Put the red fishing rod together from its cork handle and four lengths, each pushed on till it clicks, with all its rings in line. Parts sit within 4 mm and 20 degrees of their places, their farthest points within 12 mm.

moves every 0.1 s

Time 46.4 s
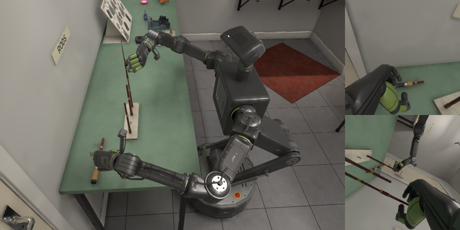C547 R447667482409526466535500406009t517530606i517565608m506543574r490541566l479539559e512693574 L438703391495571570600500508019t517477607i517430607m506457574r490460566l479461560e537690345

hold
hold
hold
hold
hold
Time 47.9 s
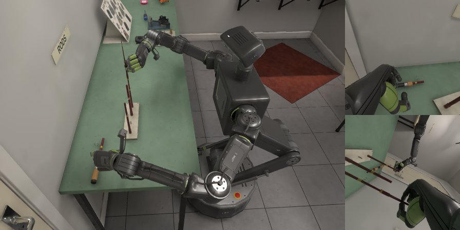C547 R446667482409526467535501406000t517536607i519555609m506543574r490541566l479539559e512693574 L438703391495571570600500508019t517477607i517430607m506457574r490460566l479461560e537690345

Rt500503500i501495499
Rt500499500i500499499
Rt501503497i501496497m500500499r500500499l500500499
Rt501507495i501492495m500500497r500500497l500500497
Rt502511494i502490494l501500497
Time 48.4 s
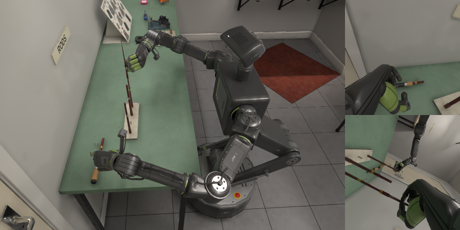C547 R446667482409526467535501406000t518536606i519552607m506544572r490541564l478539558e512693574 L438703391495571570600500508019t517477607i517430607m506457574r490460566l479461560e537690345

Rt501510495m500500497r500500497
Rt501511494i502490494m500500497r500500497l501501498
Rm500500497l500500498
Rm500500497r500500497l500500498
Rm500500497l500500498
Rm500500497r500501497l500501498
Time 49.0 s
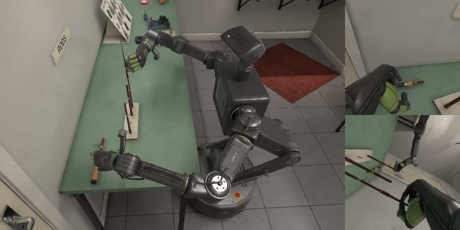C547 R446667482409526467535501406000t518537606i520552608m506544567r490540560l479540554e512693574 L438703391495571570600500508019t517477607i517430607m506457574r490460566l479461560e537690345

hold
Rm500500497r500501498l500501498
hold
Rt501514492i502488492m500501498r499501499l500501499
R501501501500499500500t503521486i504482486m500501500
R501504501500498500500t504524483i505479482m500501500
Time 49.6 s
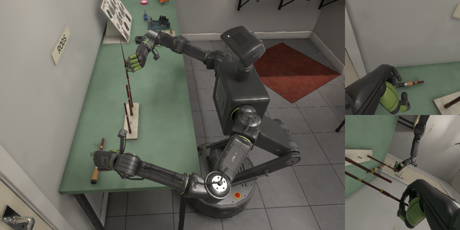C547 R446667482410526466536501407000t518537606i519552608m506545563r490542557l478542551e512693574 L438703391495571570600500508019t517477607i517430607m506457574r490460566l479461560e537690345

R501506501500497500500t503525482i505478481r500501499
R500507501501496500500t504525482
R500508501501494499500
R501509500500492499500
R500511500
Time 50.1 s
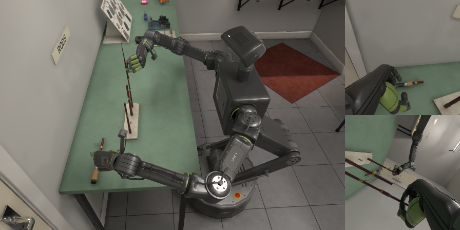C547 R447669481413525457545501411000t517538606i519552608m506545563r490543556l478542551e512696574 L438703391495571570600500508019t517477607i517430607m506457574r490460566l479461560e537690345

R500513500501500499500
R500513500501503499500
R500511501
R500513501501498499500
R499515501501494498500
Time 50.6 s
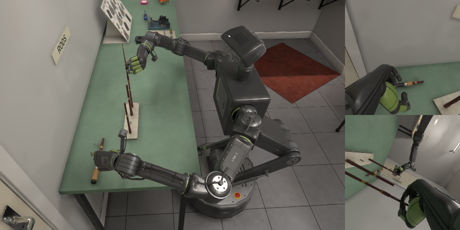C547 R447671481413524457545502411000t516538606i519552608m506545563r490543556l478542551e512697574 L438702391495571570600500508019t517477607i517430607m506457574r490460566l479461560e537690345

R498515501501494498500
hold
hold
hold
R498507500
R498501500
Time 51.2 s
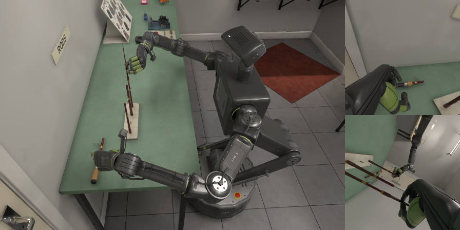C547 R447671481415525453548501413000t515538606i519552608m506545563r490543556l478542551e512698574 L438703391495571570600500508019t517477607i517430607m506457574r490460566l479461560e537690345

R499497500
R500494500
hold
R502496501
hold
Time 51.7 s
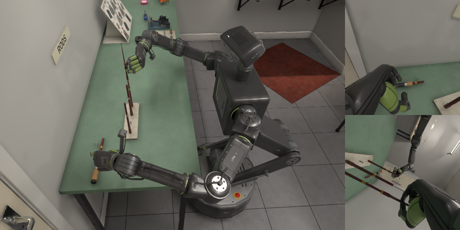C547 R446670481415526453549501413000t515538606i519552608m506545563r490543556l478542551e511697573 L438703391495571570600500508019t517477607i517430607m506457574r490460566l479461560e537690345

hold
hold
hold
hold
hold
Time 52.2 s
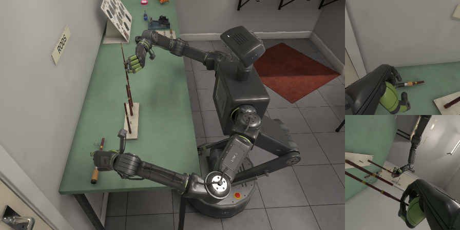C547 R446670481415526453549501413000t515538606i519552608m506545563r490543556l478542551e511697573 L438703391495571570600500508019t517477607i517430607m506457574r490460566l479461560e537690345

hold
hold
hold
R502502502
R503504503t504519488i504481486
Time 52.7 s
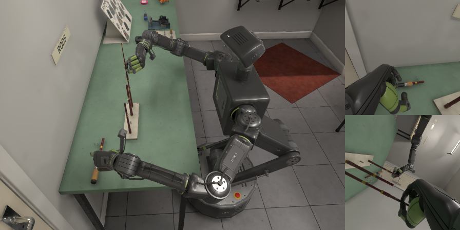C547 R446670482415526453549501413000t516538606i519552608m506545563r490543556l478542551e511697573 L438703391495571570600500508019t517477607i517430607m506457574r490460566l479461560e537690345

R503502503t501507496i501493496
R503500502t500499500i500501500
R503499502t500497500i500503500
R504499502t500495500i500505500
R513499507500501500500t501487500i499514499m500500502r500499502l501498502
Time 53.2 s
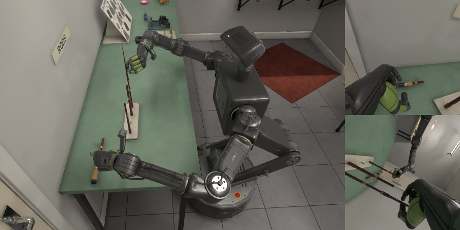C547 R448671483415526454548501413001t515534606i519556609m506545563r490543556l478542551e512698574 L438703391495571570600500508019t517477607i517430607m506457574r490460566l479461560e537690345

R523501512500502500500t502492501i499511499m500498507r500498506l500499503e519497520
R527513513500505500500t502496500i499507499m500498508r500499504l501498506e526501525
R525528510500508500500m500499507r500499503e528504523
R515541503500510500500m500501504r500500502l500500503
R506547497499511500500m500501503l500500502
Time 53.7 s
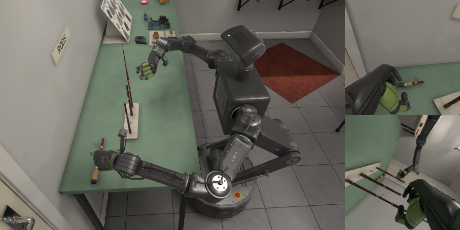C547 R458685487410526466536501407012t517528606i518566608m506543573r490541562l478540557e525699585 L438702391495571570600500508019t517477607i517430607m506457574r490460566l479461560e537690345

R502551494499511500500r500500502l500500502
R502551494500510500500r500500502
R503549494500510500500r500500502
R500547495499511500500r500500502
R488535495499508500500
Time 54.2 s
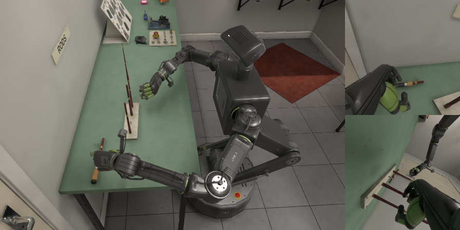C547 R458712484405526483518499402012t517528606i518566608m506544574r490541565l478539559e528713584 L438703391495571570600500508019t517477607i517430607m506457574r490460566l479461560e537690345

R476521495500505501500r500499501
R474509496
R481502497
R491498499
hold
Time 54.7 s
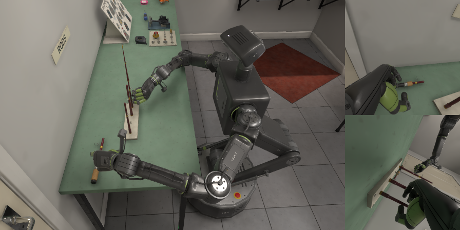C547 R448715483404525486515500401012t517528606i518566608m506544574r490540566l478539559e524718578 L438703391495571570600500508019t517477607i517430607m506457574r490460566l479461560e537690345

hold
hold
hold
R496499499t500505500i500495500
R492499498
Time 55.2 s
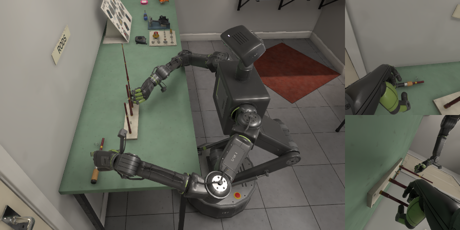C547 R446715482404525486515500401009t517530606i518563608m506544574r490540566l478539559e523718578 L438703391495571570600500508019t517477607i517430607m506457574r490460566l479461560e537690345

R494499498i500495500
Rt500502500i501495500
Ri501495500
Rt500502500i501495500
Rt500503500i500495500
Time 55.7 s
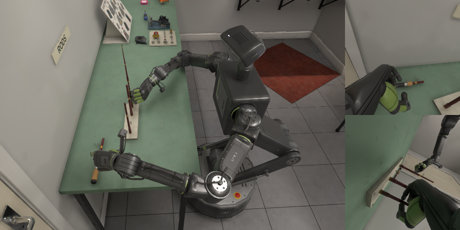C547 R445715482404525486515500401001t517534607i519556608m506544574r490540566l478539559e522718577 L438703391495571570600500507019t517477607i517430607m506457574r490460566l479461560e537690345

Rt500503500i500495500
Rt500501500i500498500
R501497501t501506496i502493495m500500499r500500499l500500499
R501489501t502514491i503487490m500500497r500500497l500500497
R501478500t503520487i504482486l501500497
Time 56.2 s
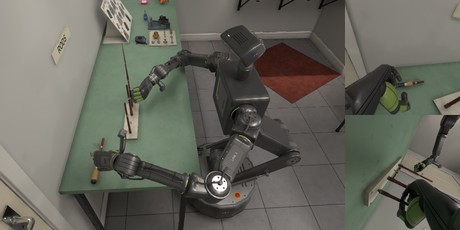C547 R445713482404525486515500401000t518537605i520553607m506544572r490540564l478539557e522717577 L438703391495571570600500508019t517477607i517430607m506457574r490460566l479461560e537690345

R502466500t502518488m500500497r500500497
R504457500t503519488i504481487m500500497r500500497l501501498
R505451501m500500497l501501498
R505448501m500500497r500500497l500500498
R505447501500501500500m500500497r500501497l500500498
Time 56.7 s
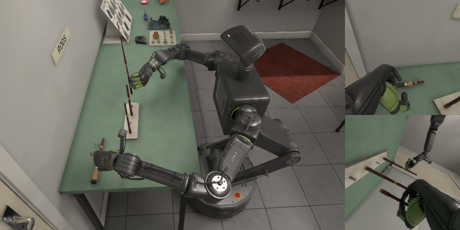C547 R447688482404525486515500401000t518537606i519553608m507544568r490540560l479540554e516706576 L438703391495571570600500508019t517477607i517430607m506457574r490460566l479461560e537690345

R505448501
R506448501500504500500i504482486m500500497r500501498l500501498
R507449498500507500500
R508457485500512500500
R508467471500516500500m500501498r500501499l500501499
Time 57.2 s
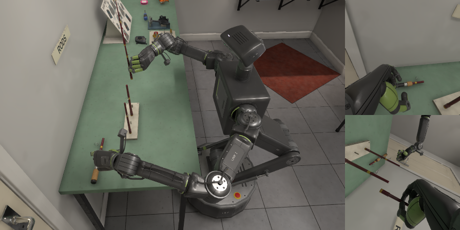C547 R450663479403526499501500400000t518537606i519553608m507544564r490541557l478541552e507691567 L438703391495571570600500508019t517477607i517430607m506457574r490460566l479461560e537690345

R506482458500517500500
R505494450500517500500
R504499447500518500500r499501499
R504499447500518500500
R501499453501517501500
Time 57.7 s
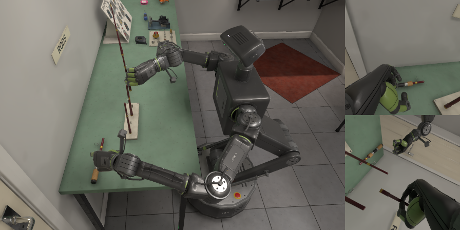C547 R452661452409527531468501405000t518537606i519553608m507545563r490542556l478542551e493677532 L438703390495571571600500508019t517477607i517430607m506457574r490460566l479461560e537690345

R497499460501516501500
R496499472500513500500
R497499483500509500500
R498500493
hold
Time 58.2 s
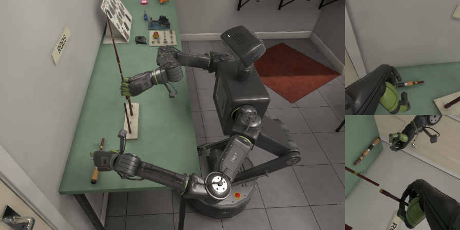C547 R450661441415526547452501412000t518537606i519553608m507545563r490542556l478542551e494671511 L438703390495571570600500508019t517477607i517430607m506457574r490460566l479461560e537690345

hold
hold
hold
hold
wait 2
R497501497500498502500
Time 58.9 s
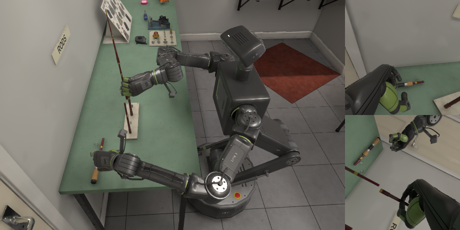C547 R450661441415526546453501412000t518537606i519553608m507545563r490542556l478542551e494671511 L438703390495571570600500508019t517477607i517430607m506457574r490460566l479461560e537690345

R495504493501496504500
R495506495501496504500
R498507498
R500508500
R501508500e500501501
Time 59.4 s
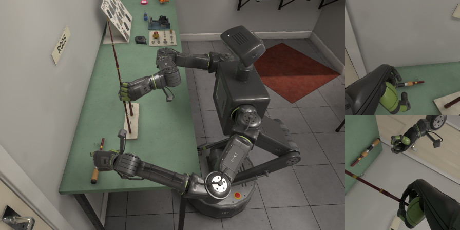C547 R448665439412522542457500410000t518537606i519553608m507545563r490542556l478542551e494674511 L438703391495571570600500508019t517477607i517430607m506457574r490460566l479461560e537690345

R501508501e500501501
R501506502
R501504502
R501501501
hold
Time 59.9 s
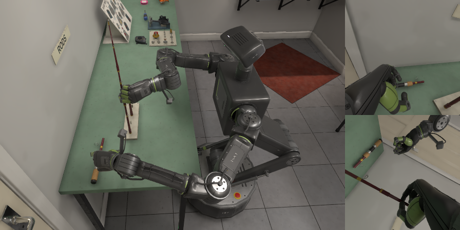C547 R448668439412522542457500410000t518537606i519553608m507545563r490542556l478542551e493675512 L438703390495571570600500508019t517477607i517430607m506457574r490460566l479461560e537690345

hold
hold
R501502501t503522485i505479482r500501500
R501506501t504528478i507474475
R501509502t505529476i507474473
R501509502t505530475i508472472
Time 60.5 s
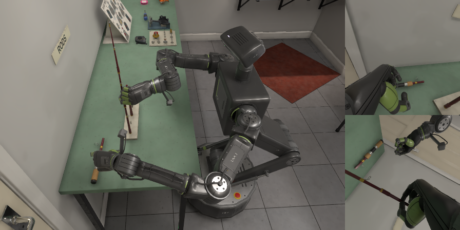C547 R448670439412522542457500410000t518538606i519553608m507545563r490543556l478542551e493677513 L438703390495571570600500508019t517477607i517430607m506457574r490460566l479461560e537690345

R501511501t505530476
R501515500
R500518500t507529475i508471473
R499520501
hold
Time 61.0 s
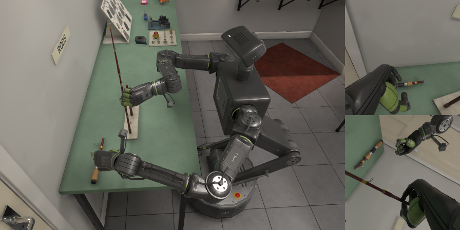C547 R449672439412521542457498410000t512541605i519555608m507545563r490543556l478542551e493679513 L438702391495571570600500508019t517477607i517430607m506457574r490460566l479461560e537690345

hold
R498515500
hold
R498514501
R498508501
R498501501
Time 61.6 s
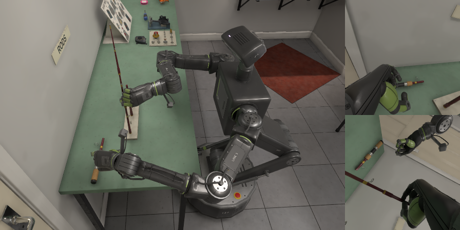C547 R449672439412522542457498410000t511541605i519555608m507545563r490543556l478542551e493679513 L438702391495571570600500508019t517477607i517430607m506457574r490460566l479461560e537690345

R498497501
R499495501
R501495501
hold
hold
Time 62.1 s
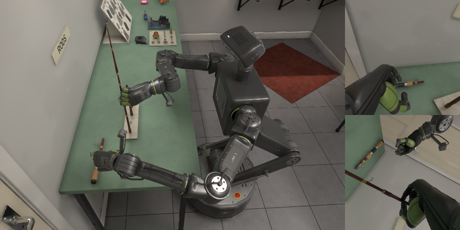C547 R448671439412522542457500410000t514540605i519555608m507545563r490543556l478542551e493678512 L438703391495571570600500507019t517477607i517430607m506457574r490460566l479461560e537690345

hold
hold
R502500502
R503502503t507522483i506475481
R503502502t502508495i502490495
R503500501t500499500i500501500
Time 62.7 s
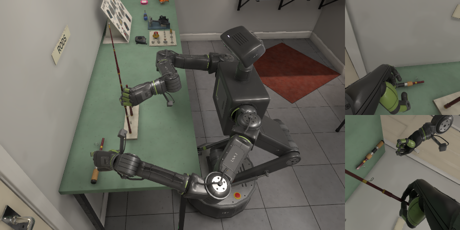C547 R448672439412522542457500410000t514540605i519555608m507545563r490543556l478542551e493678513 L438703390495571570600500508019t517477607i517430607m506457574r490460566l479461560e537690345

Rt500497500i499503500
R504499499500499500500t500496499i499505499
R514499495500498500500t502488502i498511499m500499505r500498503l501498502
R524501492500496500500t503490502i499509499m500499506r500499503l500499503
R528510492500491500500t503494501i499505500m500500506r500498507l501498506
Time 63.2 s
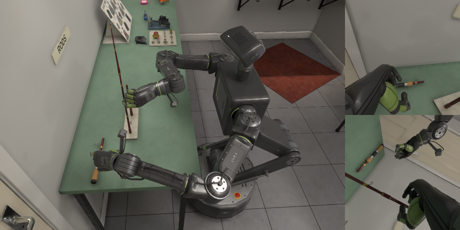C547 R454672436411522539460500408011t515529607i517565608m507544567r490541559l478540553e493678511 L438703390495571570600500508019t517477607i517430607m506457574r490460566l479461560e537690345

R525521496500486499500m500500506
R514531503500483499500t501501499i500499500m500500505r500500504l500500503e496521527
R505536507499482499500r500500502l500500502
R501539509499482498500t501500500m500500502r500500502l500500502
R500539510500482498500
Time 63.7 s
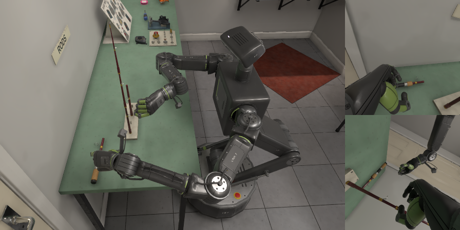C547 R460689436403524511489500401011t517528606i517566608m507544573r490541565l478539559e492690526 L437703391495571570600500508019t517477607i517430607m506457574r490460566l479461560e537690345

R500539510500481499500
R500539509500481499500
R500539509500481499500
R498537508500482499500
R488528503499486499500e509506522
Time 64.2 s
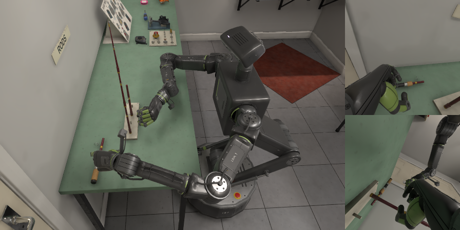C547 R460710439406526478523501403012t517528606i517566608m507544574r490541565l478539559e498705548 L438703391495571570600500508019t517477607i517430607m506457574r490460566l479461560e537690345

R477518497499491500500e503500508
R476508494
R481503494
R491498497
hold
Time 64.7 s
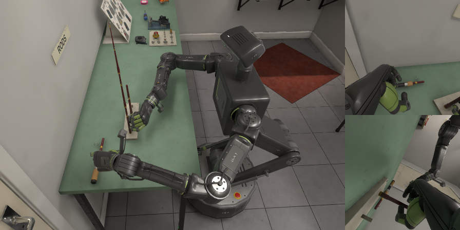C547 R449716436408525470531500405012t517528606i517566608m507544574r490541565l478539559e498704548 L437703390495571571600500508019t517477607i517430607m506457574r490460566l479461560e537690345

hold
hold
R500499501
hold
hold
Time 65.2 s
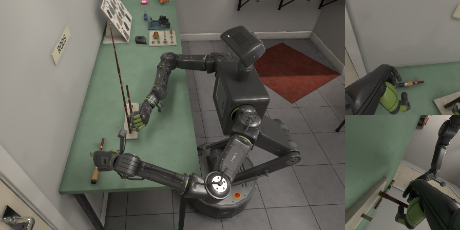C547 R449716436408525470531500405012t517528606i517566608m507544574r490541565l478539559e498704548 L438703390495571570600500508019t517477607i517430607m506457574r490460566l479461560e537690345

hold
hold
hold
hold
R498498502t500505500i500495500 L497502503495501500500
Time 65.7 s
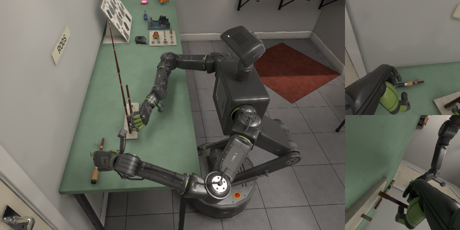C547 R449716436408525470531500405012t517528606i517566608m507544574r490541565l478539559e498704548 L438703390495571570600500508019t517477607i517430607m506457574r490460566l479461560e537690345

R495498502 L492506505490501500500
R495499502i501495500 L489508508487501499500
Rt500502500i501495500 L489510508486501499500
R501499501i501495500 L489510507486501499500
Rt500502500i500495500 L489510507486501499500
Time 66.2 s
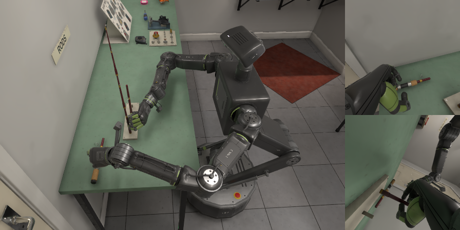C547 R448715437408525470531500405002t517533606i519558608m507544574r490541565l478539559e498703548 L432708393497585553600500505019t517477607i517430607m506457574r490460566l479461560e529687350

Rt500503500i500495500 L489510508485501500500
Rt500500499i500497500 L489510508485501500500
Rt501509495i502491494m500500499r500500499l501500499 L489510507486501499500
R501497501t503519487i504483486m500500497r500500497l501500497 L488510508486501500500
R501488501t504526481i506478480 L488510508485501500500
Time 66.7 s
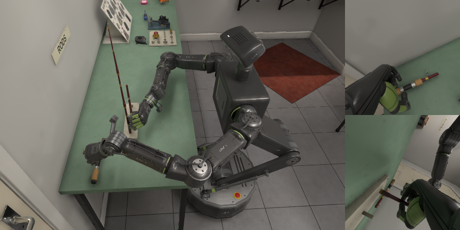C547 R448715437408525470531500405000t518536605i519554607m507544573r490541564l479539558e498703548 L425715396499596529600500503019t517477607i517430607m506457574r490460566l479461560e521685358

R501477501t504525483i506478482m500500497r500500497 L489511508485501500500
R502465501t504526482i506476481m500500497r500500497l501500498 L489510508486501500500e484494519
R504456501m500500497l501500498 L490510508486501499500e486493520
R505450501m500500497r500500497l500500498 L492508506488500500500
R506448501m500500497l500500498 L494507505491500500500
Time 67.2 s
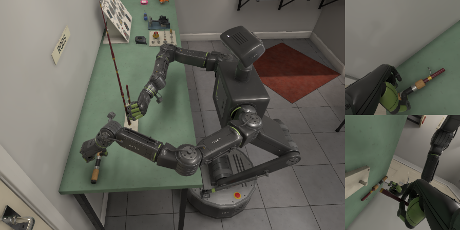C547 R449697437408525470531500405000t518537606i519554608m507544568r490540560l479540555e496688548 L419722398500600504600500502019t517477607i517430607m506457574r490460566l479461560e514682367

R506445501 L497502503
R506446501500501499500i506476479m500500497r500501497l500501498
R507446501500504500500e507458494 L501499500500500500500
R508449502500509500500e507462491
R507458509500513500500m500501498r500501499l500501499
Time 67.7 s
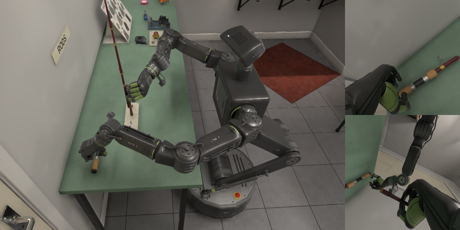C547 R452668438406526476525500403000t518537606i519554608m507544564r490541557l478540552e500665546 L418723399500600500600500501019t517477607i517430607m506457574r490460566l479461560e513681369

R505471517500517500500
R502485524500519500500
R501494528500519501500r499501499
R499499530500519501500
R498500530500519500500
